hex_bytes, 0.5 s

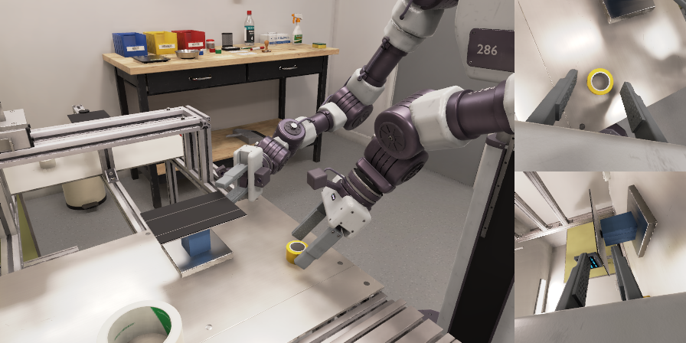R -70 336 603, -45 0 -89, 0 100 0, 34. L 75 397 526, -61 79 2, 4 0 100, 70. Camera 419, 0 43 90, 100 0 0

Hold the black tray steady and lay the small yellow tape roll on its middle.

7FC7FF801800800800FFF8048008007FD7FF7FAD51
